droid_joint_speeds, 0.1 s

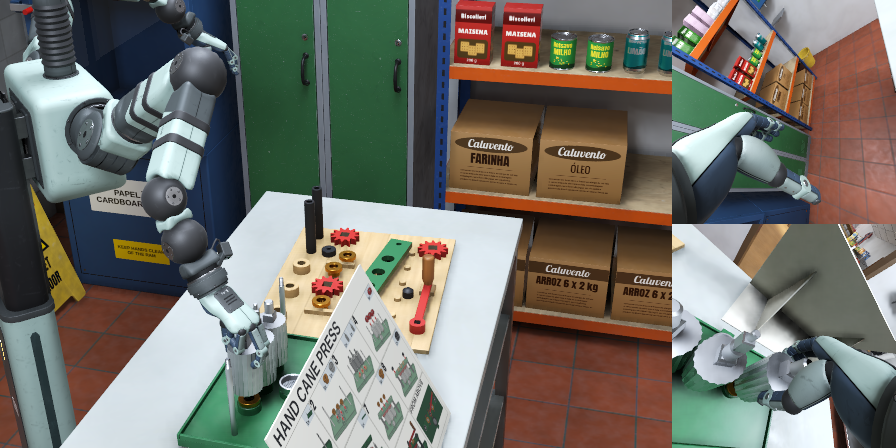R joints 149 42 -99 109 -48 9 -9, 111 -677 133, -1 1 -100, 40 -92 -2, 45, tips 14 10 105, 20 68 105, 6 67 105, -8 37 47. L joints 151 54 43 118 60 0 -31, 490 273 247, 0 0 -100, -100 0 0, 81, tips 13 10 103, 18 -89 104, 3 -89 105, -11 -90 102. Torso joints 786. Base. Camera -357 -1832 1013, 43 77 -47, 87 -50 -3

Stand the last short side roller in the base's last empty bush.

[0.11, 0.08, -0.06, 0.00, -0.13, 0.07, -0.15, 0.62, 0.000, 0.000, 0.000, 0.000, 0.000, 0.000, 0.000, 0.000, 0.000, 0.000, 0.000, 0.000, 0.00, 0.00, 0.00, 0.00, 0.00, 0.00, 0.00, 0.00, 0.000, 0.000, 0.000, 0.000, 0.000, 0.000, 0.000, 0.000, 0.000, 0.000, 0.000, 0.000, 0.000, 0.000, 0.000, 0.00]
